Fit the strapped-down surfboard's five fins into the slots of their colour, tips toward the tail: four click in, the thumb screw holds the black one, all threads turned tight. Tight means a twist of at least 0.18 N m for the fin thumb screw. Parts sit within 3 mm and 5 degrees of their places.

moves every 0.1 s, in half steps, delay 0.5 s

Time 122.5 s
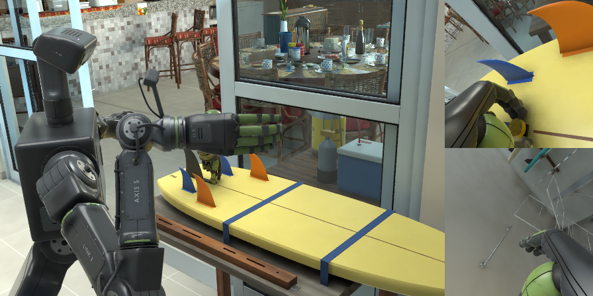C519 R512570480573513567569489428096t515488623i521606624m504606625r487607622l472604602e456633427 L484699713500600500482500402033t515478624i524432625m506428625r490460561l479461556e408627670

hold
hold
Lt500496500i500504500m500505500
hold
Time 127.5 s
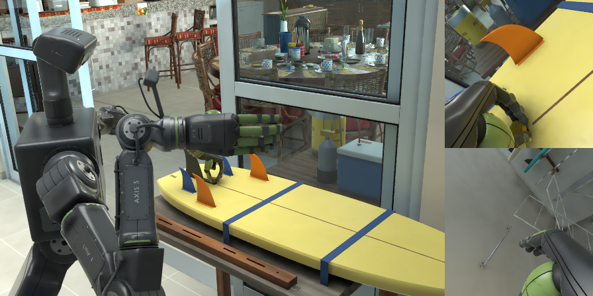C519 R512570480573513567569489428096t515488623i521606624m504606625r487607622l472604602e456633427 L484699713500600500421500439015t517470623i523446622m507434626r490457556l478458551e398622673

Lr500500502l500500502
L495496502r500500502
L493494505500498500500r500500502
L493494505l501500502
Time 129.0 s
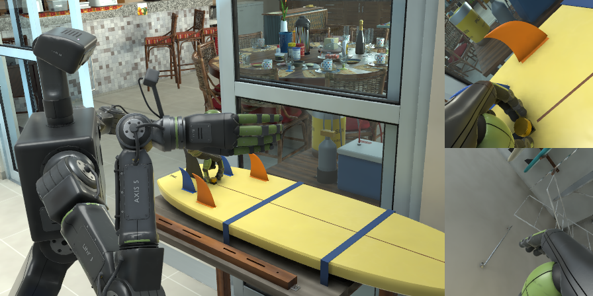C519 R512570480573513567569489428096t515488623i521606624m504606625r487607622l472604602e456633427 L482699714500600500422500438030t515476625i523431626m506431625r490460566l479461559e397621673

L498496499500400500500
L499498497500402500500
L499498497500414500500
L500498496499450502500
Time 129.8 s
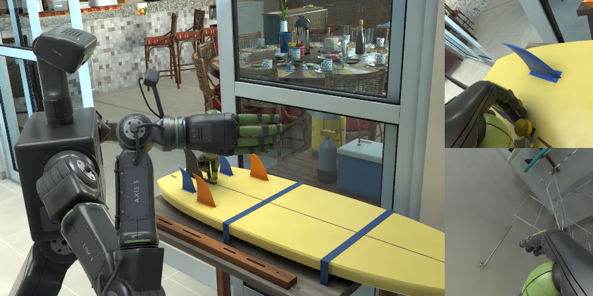C519 R512570480573514567569489428096t515488623i521606624m504606625r487607622l472604602e456633427 L482699715500600500535500406030t515476625i523431626m506431625r490460566l479461559e420635664

L497498496
Li500506500m500505500
Lt500501500m500505500
Lt500490497i499505498m500504498
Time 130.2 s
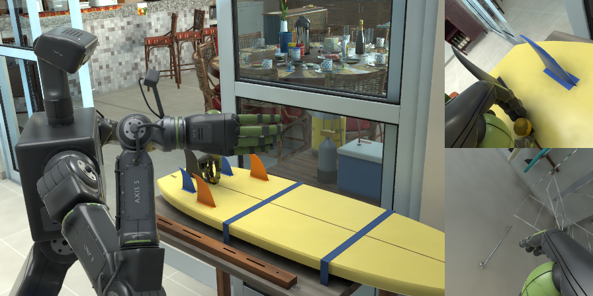C519 R512570480573513567569489428096t515488623i521606624m504606625r487607622l472604602e456633427 L482699714499600500554500416030t515476625i523431626m506431625r490460566l479461559e428635660

Lt502471489i498514495m500512494r500500497l500500498
Lt505455477i497521491m499519489
Lt506453474i497524490m499521489r500500497l501500497
Lm499522489r500500497
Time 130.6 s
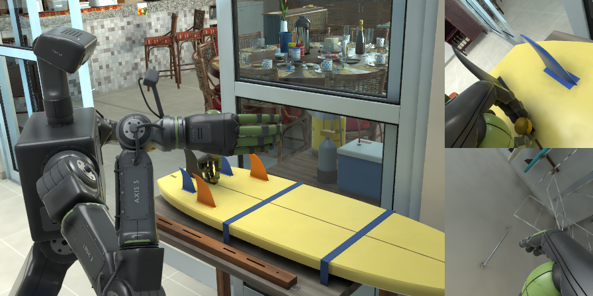C519 R512570480573513567569489428096t515488623i521606624m504606625r487607622l472604602e456633427 L482699714499600500554500416022t515472625i524435626m506435626r490460566l479461559e427635660

Lr500500497l501499498
Lr500500497l500500498
Li490520491m497522488r500500497l500500498
L499496502501502498500
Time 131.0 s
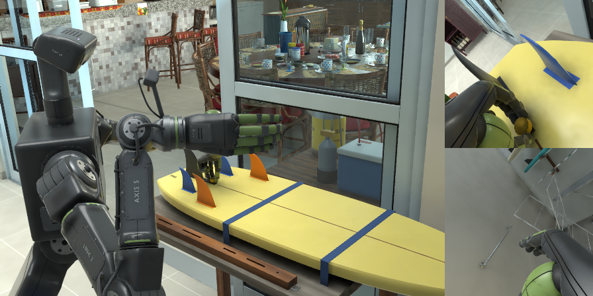C519 R512570480573513567569489428096t515488623i521606624m504606625r487607622l472604602e456633427 L482699714499600499554500416018t516470624i524437625m506437625r490460564l479461558e427635660

L499496502503516499500t505455474i490521490r500499497l500499498
L495496502502532501500
L493496501500538500500e453492525
L493496501500536500500t506456475i497526489r499499499l500499498
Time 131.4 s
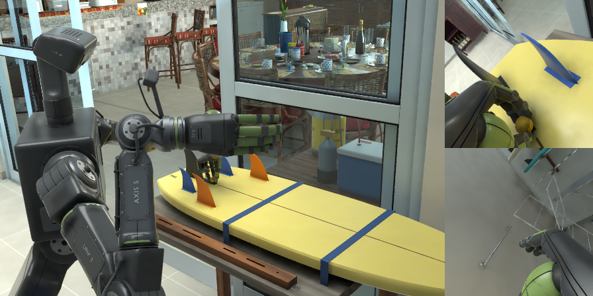C519 R511570480573513567569489428096t515488623i521606624m504606625r487607622l472604602e456633427 L482699714499600499554500416016t517469624i531440624m509438625r490460561l479460555e427635660

L494496499500524500500
hold
Lt500456475i498527488m501519490r500499499
hold
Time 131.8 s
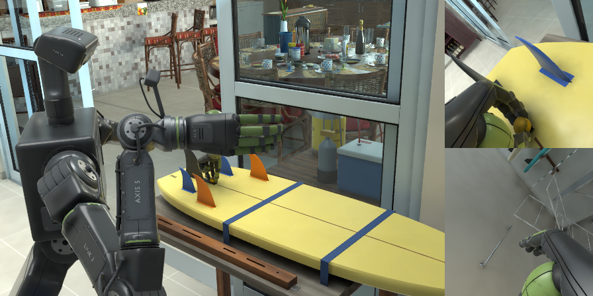C519 R512570480573514567569490428096t515488623i521606624m504606625r487607622l472604602e456633427 L483699714499600500544501410016t516468624i523436625m503438624r490459558l479459553e423635662

Lt498461480i499524490m500515492r500499499l500499499
L502496501500506500500t494467485i502519493m498511495r500499499
L500496500500512500500t492473489i502517494m498508496
L500496500500518500500t493471488i498518494m500509496
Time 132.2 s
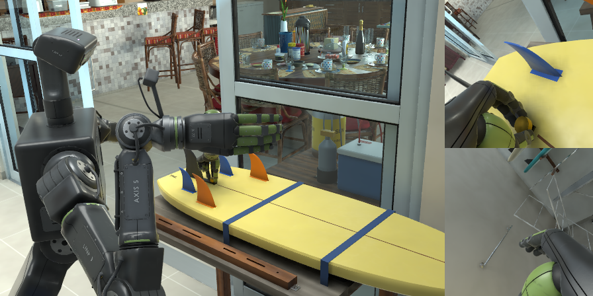C519 R512570480573513567569489428096t515488623i521606624m504606625r487607622l472604602e456633427 L482699714500600500528500404016t520468624i522435626m504440624r490459557l478459551e417634665

L500496500500522500500t493469487i497519493m500511495
L500496500500526500500t493467485i497520492m500512494l500501501
L500496500500526500500i498520493m500511495
Lt492468486
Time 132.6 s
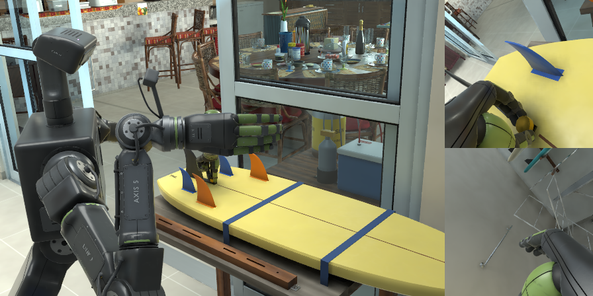C519 R512570480573513567569489428096t515488623i521606624m504606625r487607622l472604602e456633427 L481699714499600500527500404017t521469624i523435626m506440624r490458556l478458550e417634665

L498496499501506498500
Lt491469486i498519493m500510495
hold
L500496500500504500500
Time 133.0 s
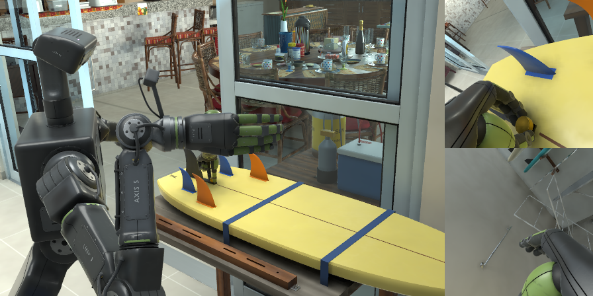C519 R512570480573513567569489428096t515488623i521606624m504606625r487607622l472604602e456633427 L482699714499600500513500401017t521469624i523435626m506440624r490457555l478458550e413633667

L498496499500514500500t491470487i496518494
L498496499500522500500
L498496499500526500500
L498496499500526500500
